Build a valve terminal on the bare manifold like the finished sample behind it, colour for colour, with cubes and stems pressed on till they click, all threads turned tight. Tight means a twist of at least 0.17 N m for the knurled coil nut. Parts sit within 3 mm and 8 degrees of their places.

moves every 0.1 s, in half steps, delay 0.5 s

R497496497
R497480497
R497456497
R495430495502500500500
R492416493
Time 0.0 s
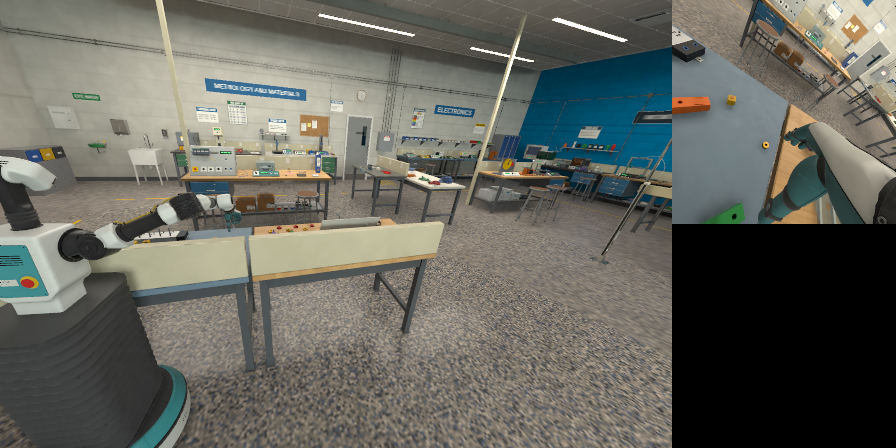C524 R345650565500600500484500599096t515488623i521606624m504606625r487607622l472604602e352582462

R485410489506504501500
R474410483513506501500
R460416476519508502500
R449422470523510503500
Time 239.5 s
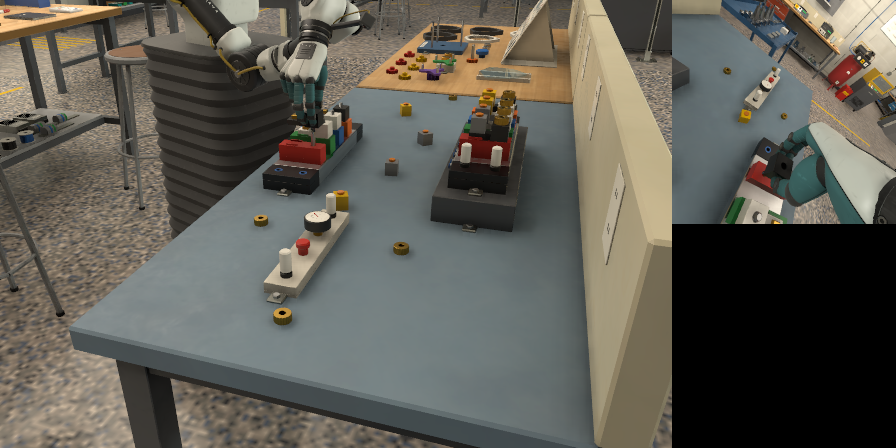C528 R486588537502600500465501407024t515527624i524565626m507566625r490543556l478542551e447580611

R500504503500498500500
R500502503500494500500
R500504503500490500500
R502502504500496500500
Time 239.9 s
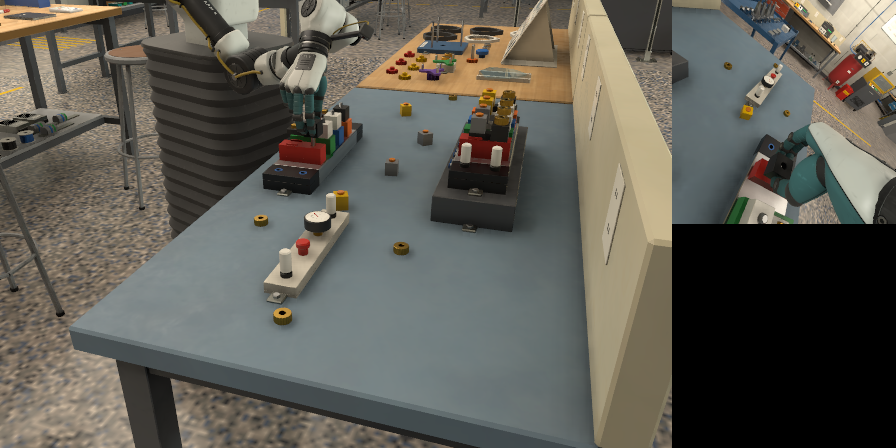C528 R486594537501600500464501407024t515527624i524565626m507566625r490543556l478542551e446582612

R502500504500504500500
R502498504500510500500
R502498504500512500500
R500498503500512500500
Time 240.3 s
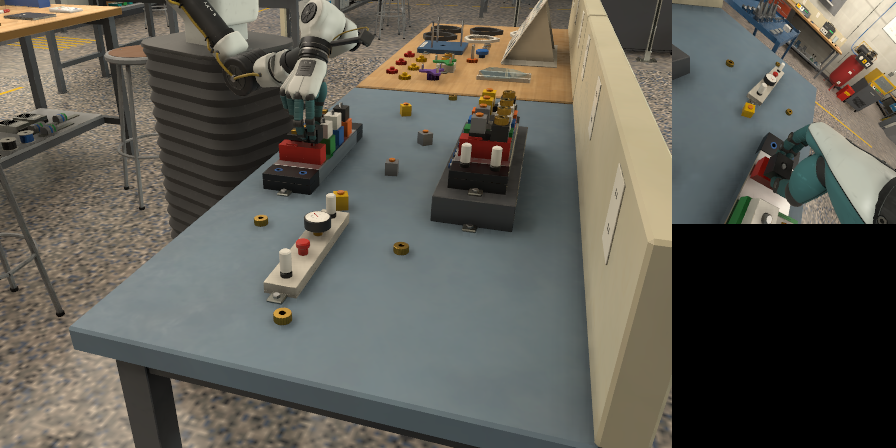C528 R486596537501600500466501406024t515527624i524565626m507566625r490543556l478542551e445583613

R500498503500510500500
R500496503500500500500
R502496504499488499500
R500498503499482499500
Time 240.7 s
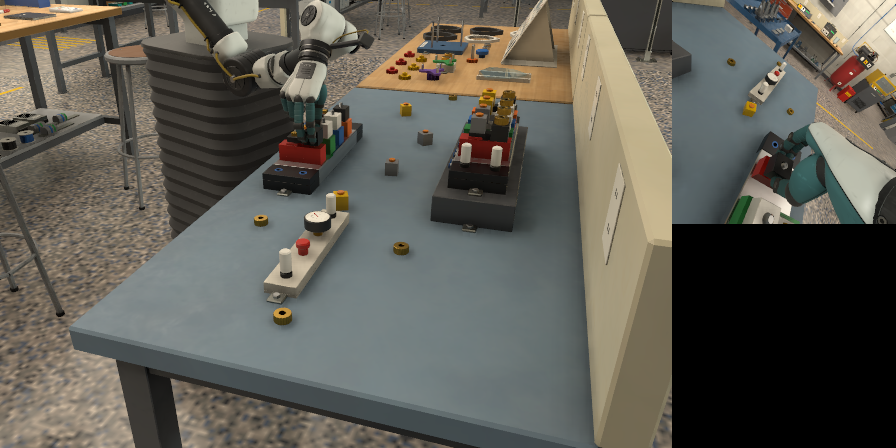C528 R486597537501600500465501406024t515527624i524565626m507566625r490543556l478542551e445583613

R500498503500482500500
R500500503500496500500
R502502504500508500500
R502500504500510500500
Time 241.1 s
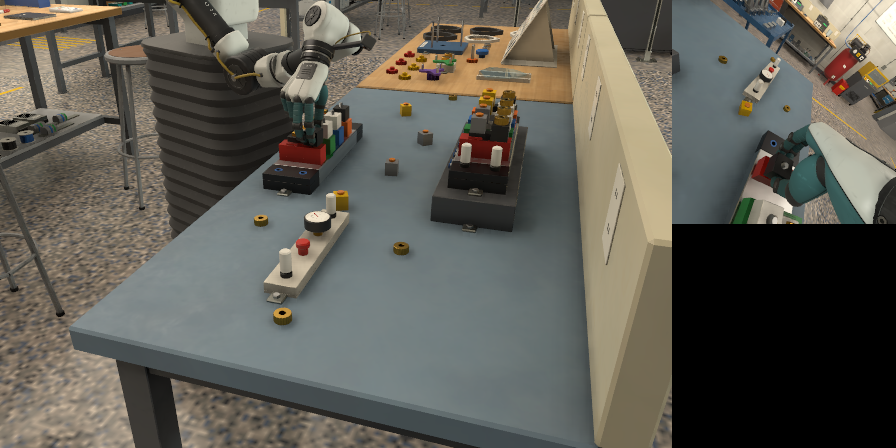C528 R486597537501600500460500408024t515527624i524565626m507566625r490543556l478542551e445583613

hold
hold
Rt503522494i498488496m499489496
Rt501507499i499496499m500496499
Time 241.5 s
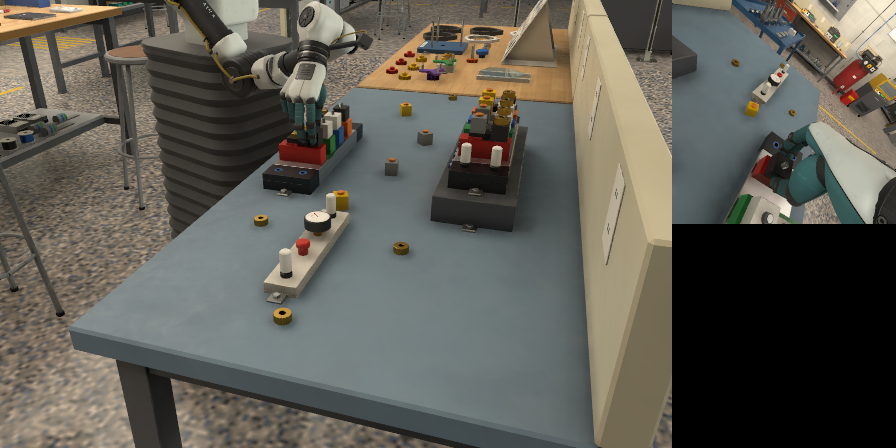C528 R486598537501600500470500405024t515527624i524565626m507566625r490543556l478542551e444584613

Rt500499500i500501500m500501500
Rt500497500i500503500m500503500
Rt500496500i500505500m500505500
Rt501495500i500506500m500505500r500498504l500498504
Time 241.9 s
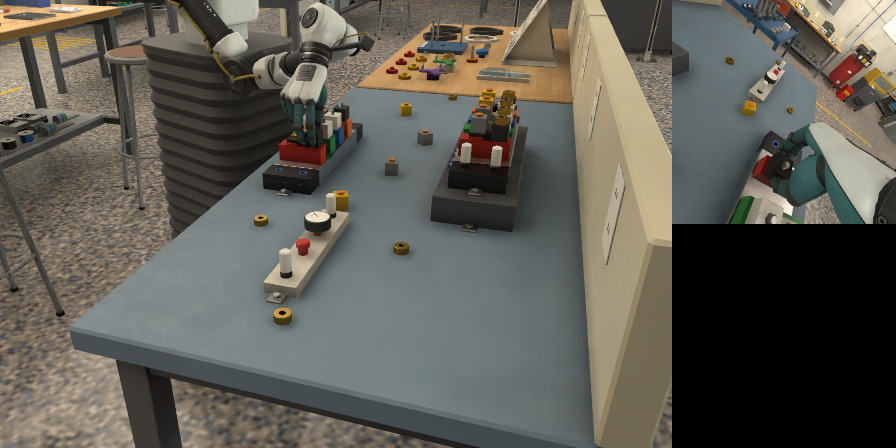C528 R486598537501600500465500406024t515527624i524565626m507566625r490543556l478542551e444584613

Rt501498500i500504500m500503500r500499504l500499503
Ri500501500r500498507l501498505
R499492501m500499500r500499504l500499503
R499472501r500500503
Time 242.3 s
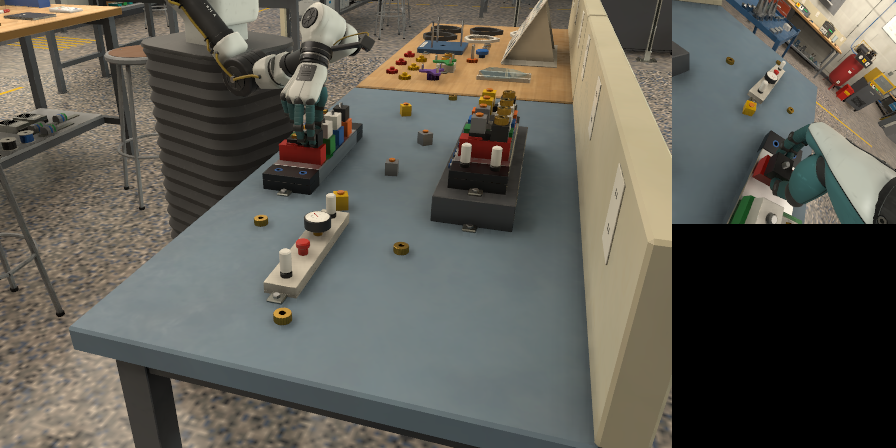C528 R486598537501600500465500406030t514524624i524568626m507569626r490543556l478542551e444584613

R499446499500498500500r500500502l500500502
R494430486500490500500r500500502
R486430468500480500500r500500502l501500502
R471450439500464500500r500500502
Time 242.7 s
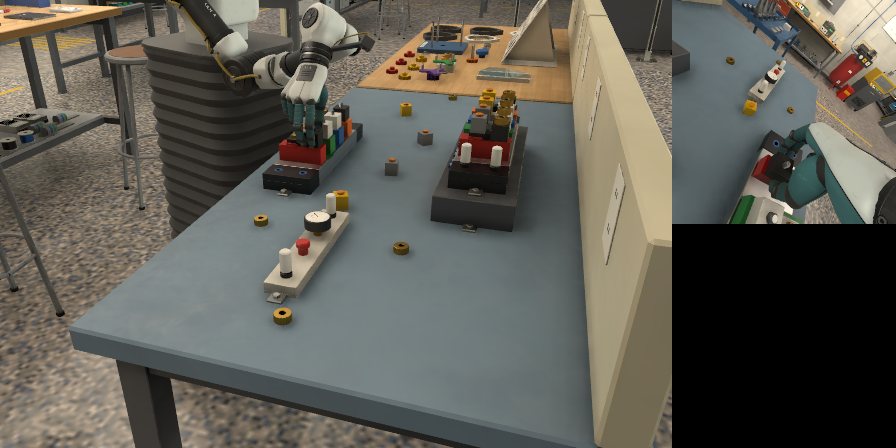C528 R486598537501600500465501406037t515521624i524573626m507573626r490541562l479540555e444584613

R463476415500450500500l500500501
R460500407500444500500l500500501
R460514407497444500500
R461530409497444500500
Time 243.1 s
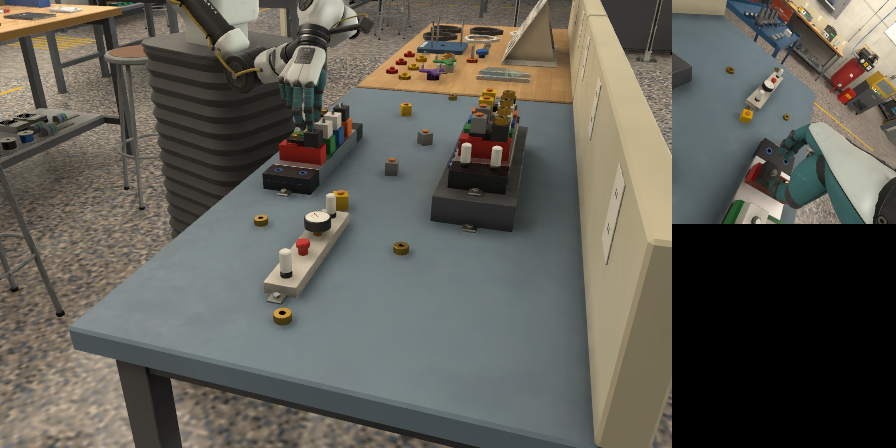C528 R485588535501600500469501405036t515521624i524572626m507572626r490541565l478539558e446581611

R463540413499446499500
R466548418499448499500
R466554421499450499500
R468558425499454499500
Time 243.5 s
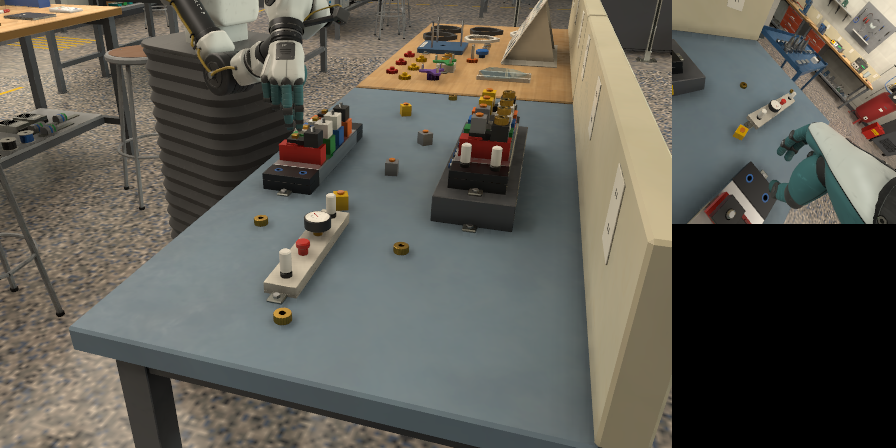C528 R478585517501600501503501400036t515521624i524572626m507572626r490541566l478539559e437580596

R471556431499460499500
R478544447499468499500
R484532464499478499500
R492516485499488499500
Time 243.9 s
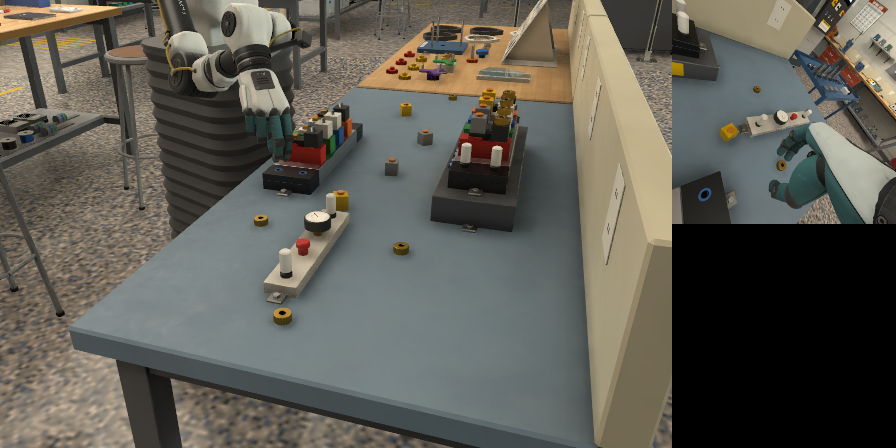C528 R471594499500600501541501409036t515521624i524572626m507572626r490541566l478539559e420578582

R497504497
hold
hold
hold
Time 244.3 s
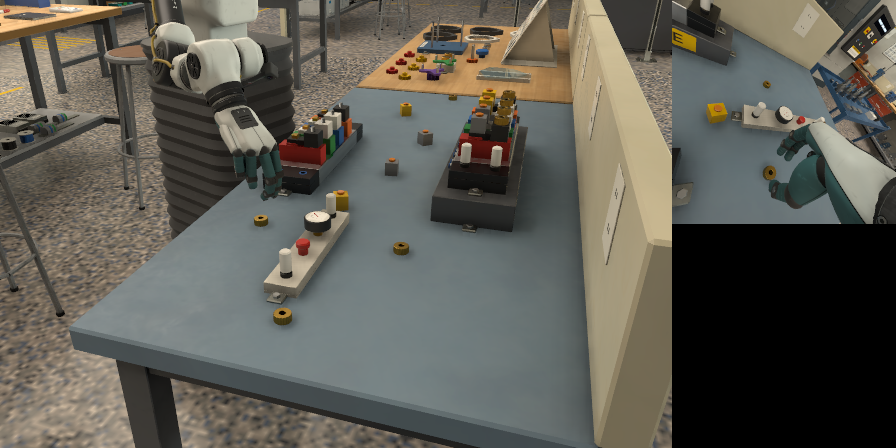C528 R465605485500600501564500423036t515521624i524572626m507572626r490541566l478539559e414571574

hold
R500498503
hold
hold
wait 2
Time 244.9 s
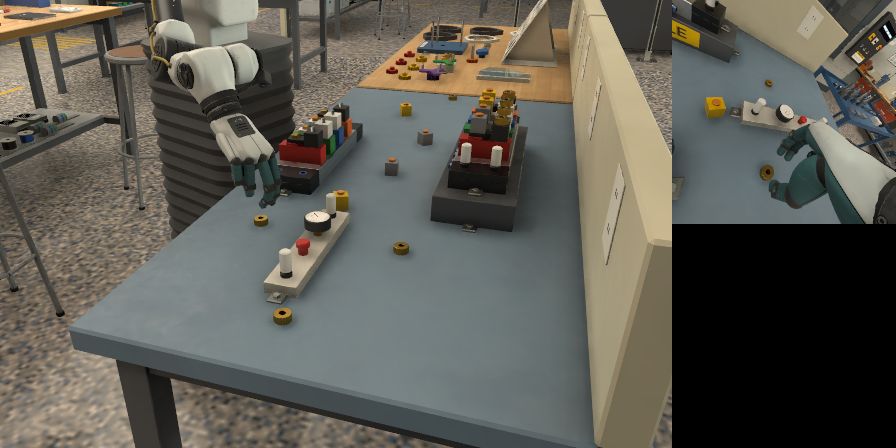C528 R465606484501600500566500425036t515521624i524572626m507572626r490541566l478539559e414569573

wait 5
R499494504
hold
hold
hold
R500516500499500501500t500499500i500502500m500502500
R500536500
R501544501
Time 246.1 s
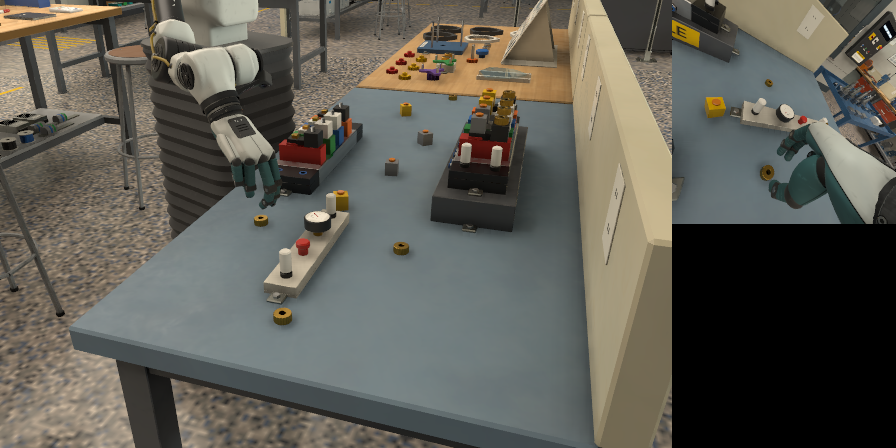C528 R465606484501600500566500425036t515521624i524572626m507572626r490541566l478539559e414569573

R500538503t500499500
R500532503
R499526504
R500514503
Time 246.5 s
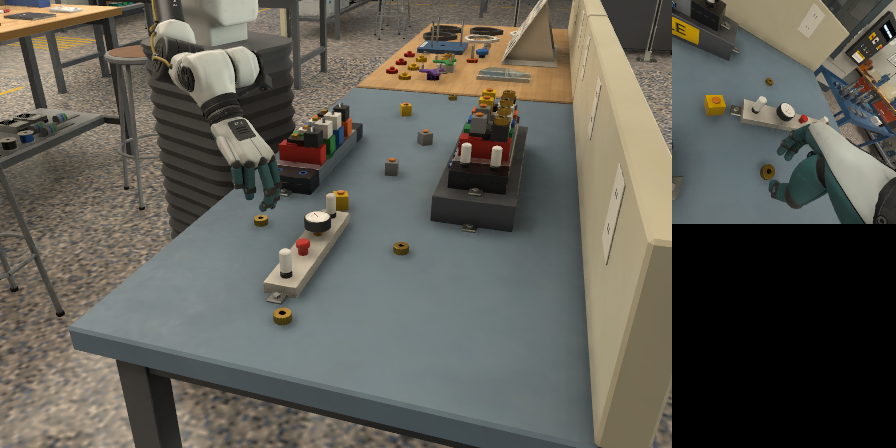C528 R465609483500600500566500425037t515521624i524573626m507573626r490541566l478539559e414569573

hold
R499514504501500501500i500500499
hold
hold
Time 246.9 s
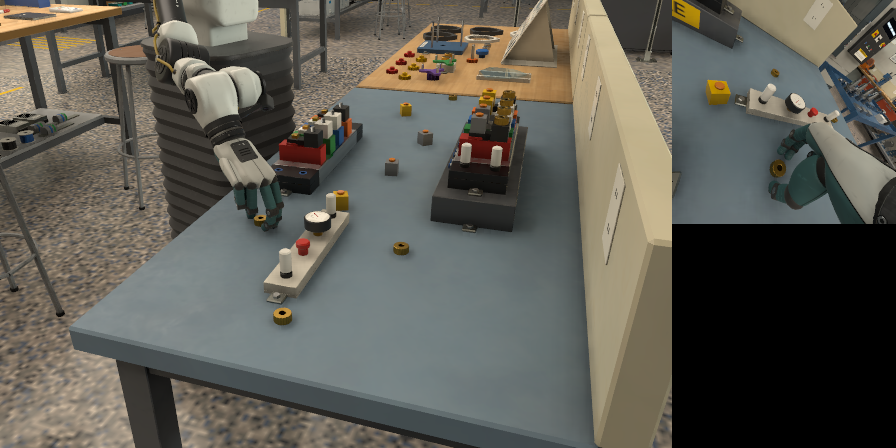C528 R465617483500600500566499425039t515519624i524574626m507574626r490541566l478539559e416570574

R499504507t500505500i500496500m500495500
R499494507
Rt500505500m500495500
Rt500505500i500496500m500495500
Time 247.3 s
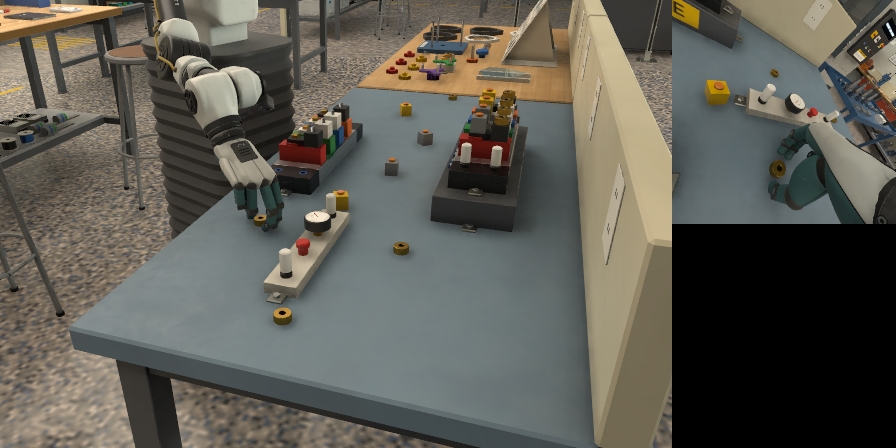C528 R465617483500600500566500425039t515519624i524574625m507573625r490541566l478539559e417569573

Rt500504500m500495500
Rt500504500i500496500m500495500
R499494504t500504500i500496500m500495500
Rt500505500i500496500m500495500
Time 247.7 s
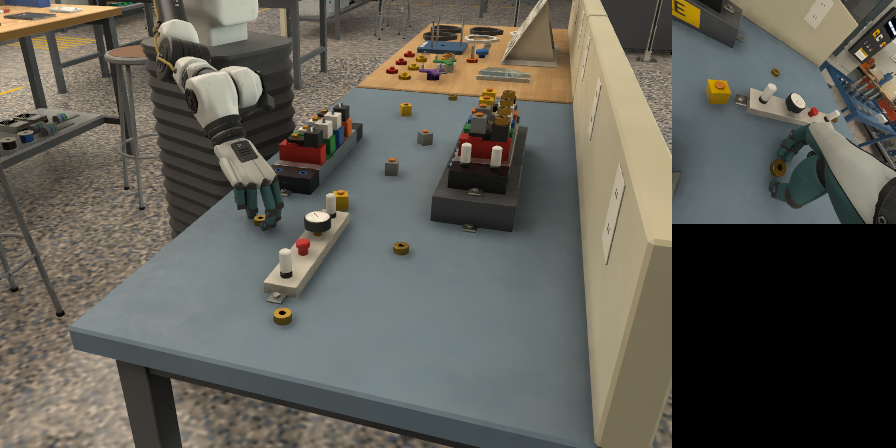C528 R465617483499600500566501425032t515523624i524570625m507569625r490541566l478539559e416569574

Rt499500500i500496500m500499500
Ri500496500
Rt500506499i500499500m499496499
Rt502515496i499497499m499493497r500500497l501500498
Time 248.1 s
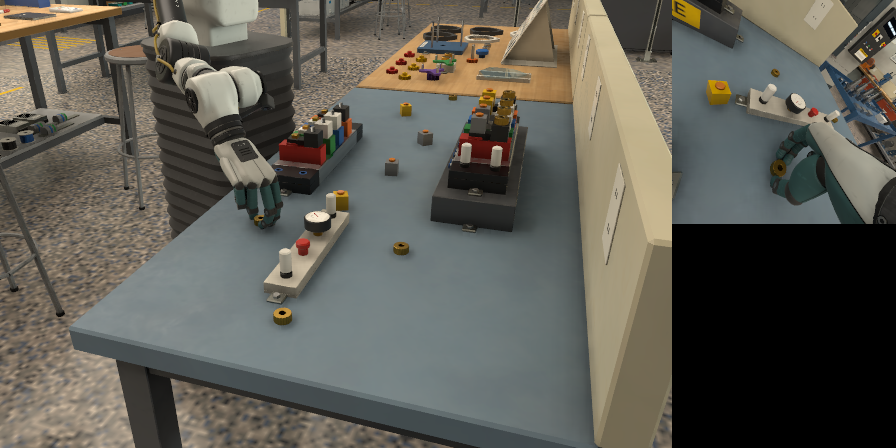C528 R465617483500600500566500425022t515527624i524566625m507563625r490541566l478539559e416570574

Rt503519495i499495498m499492497
Rt502516495r500500497l501500497
Ri499493498m500492497r500500497
R502482504r500500497l500500498
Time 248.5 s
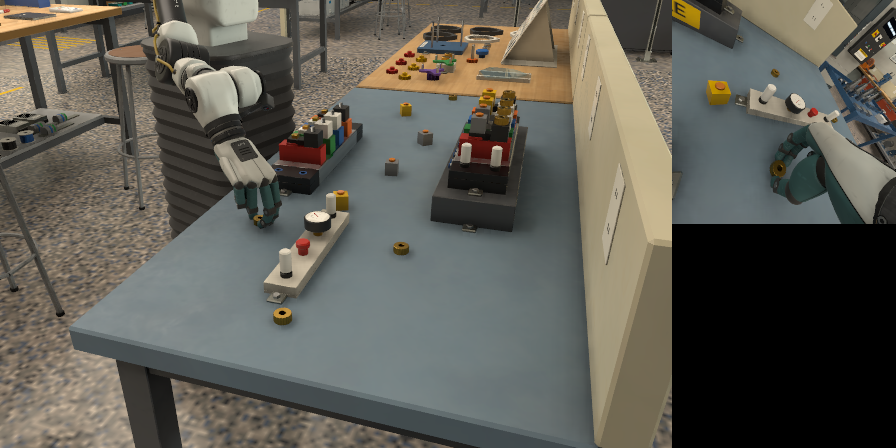C528 R465616483500600500566500425020t514527625i524562625m507562626r490541566l478539559e416570574

R502458507500498500500r500500497l500500498
R509438519500490500500
R520432540500480500500t500515496m500491496r500500497l500501498
R530438557500470500500
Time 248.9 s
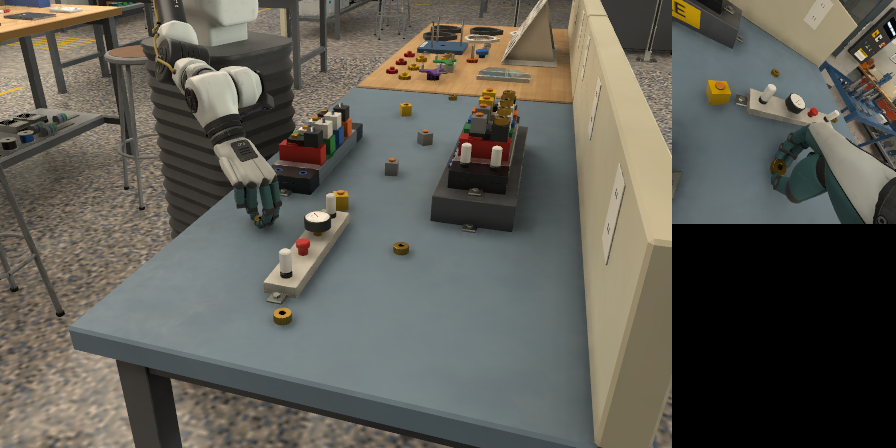C528 R465617483500600500566500425017t516530624i524563625m506561626r490541563l479539557e416570574

R536444565500466500500t501517495i498491497m500490496r500501497l500501498
R539452567500464500500t501519494i498491497m499489495l500501498
R539454567500462500500t502522493i498490497m499488495
R539454567500462500500r499501499l500501499
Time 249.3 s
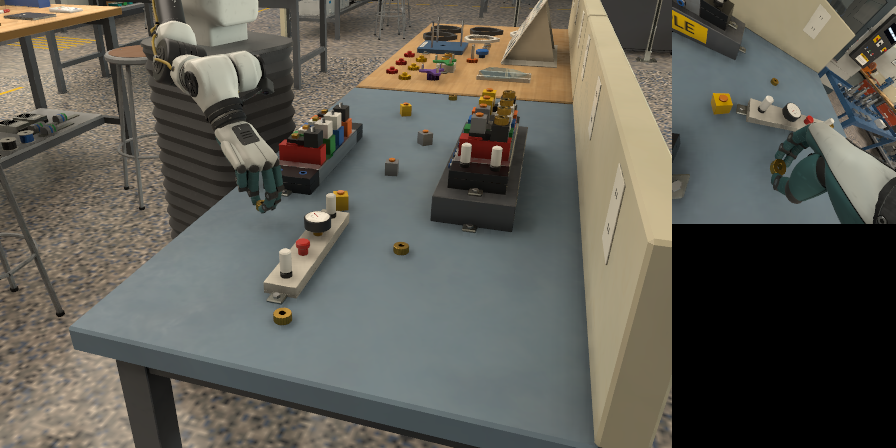C528 R466608486500600500570500428017t516530624i524563625m506561626r490541560l479539554e415570574

R537454569501462501500
R537454569503464500500t501521493r499502499
R536454565501466499500
R531462555500470500500
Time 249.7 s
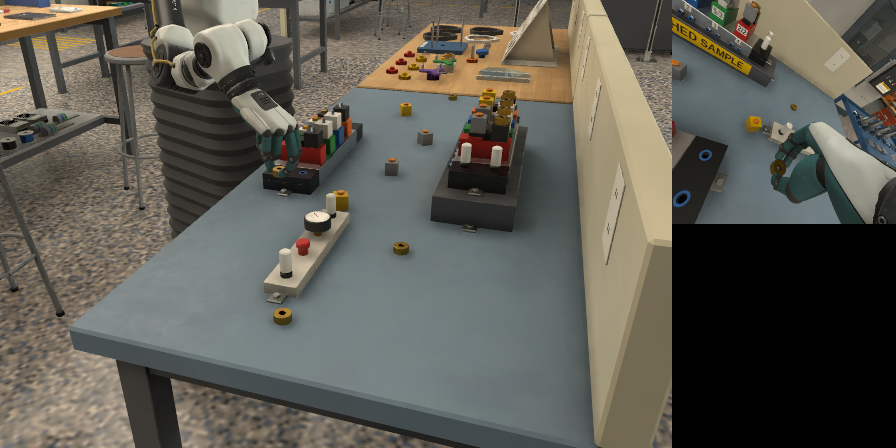C528 R474598498500600499585500447016t515530624i524563625m506560626r490541557l478541552e413573575

R522470541500478500500
R514480526503486500500
hold
hold
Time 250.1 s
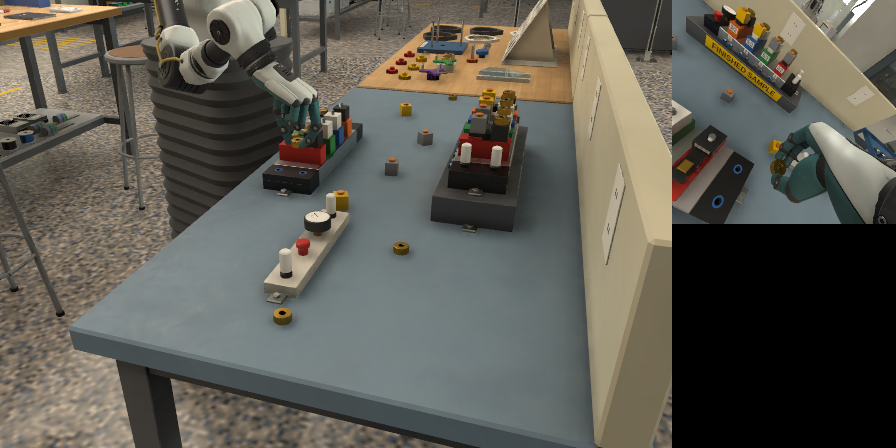C528 R481589512500600500596500471016t515530624i524563625m506561626r490543556l478542551e416573577

hold
hold
B499500501
B492501509
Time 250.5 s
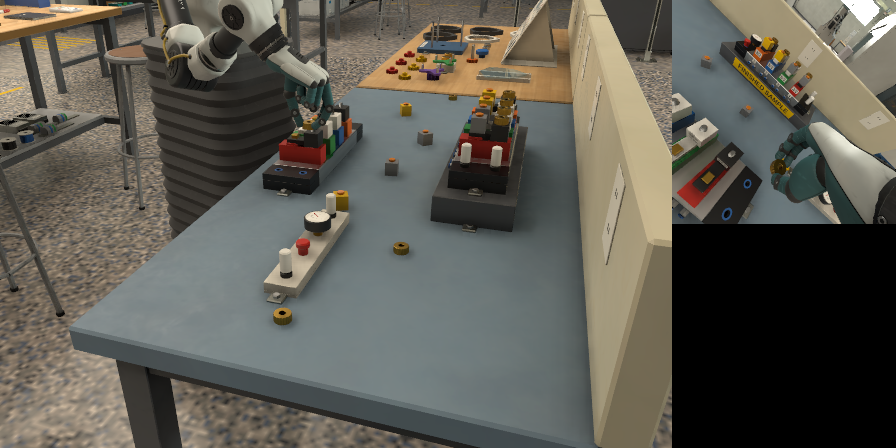C528 R486584519500600500599500485016t515530624i524563625m506561626r489543556l478542551e420572577

B479503523
B465505540
B453506553
R495490512497500500500 B444507562
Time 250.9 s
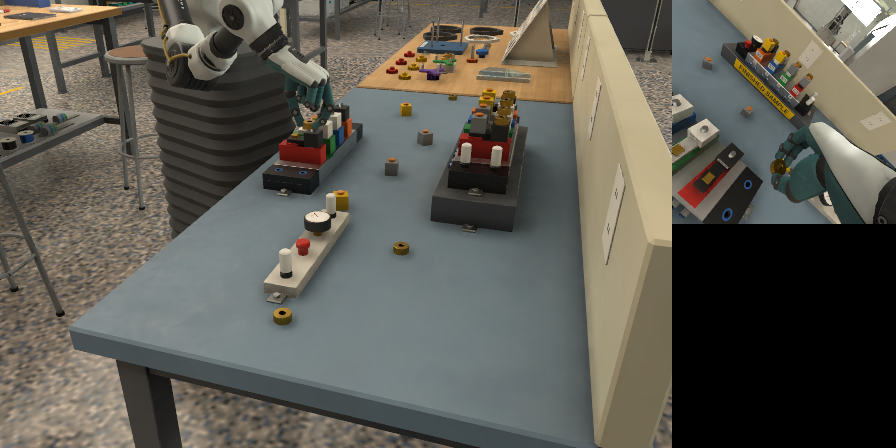C528 R486584519500600500599500485016t515530624i524563625m506561626r489543556l478542551e420572577

B441507565
R500498500 B443507562
B449506557
B459505547
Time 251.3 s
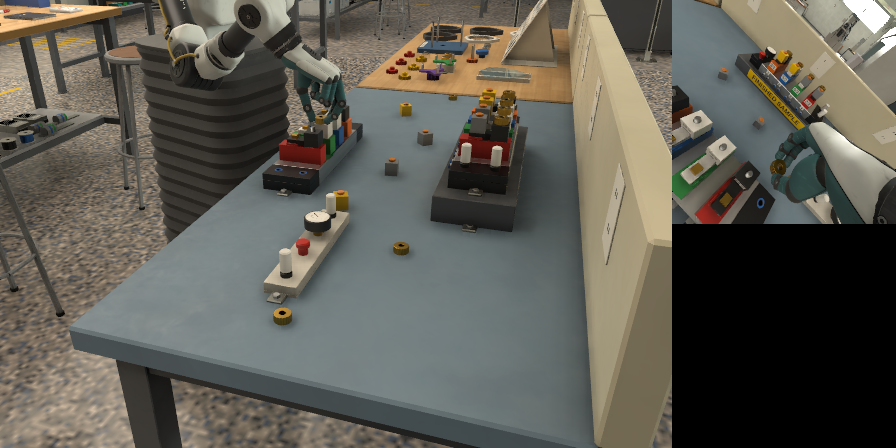C528 R492585532500600501600501494016t515530624i524563625m506561626r489543556l478542551e420572583

B472503532
B487502515
hold
hold
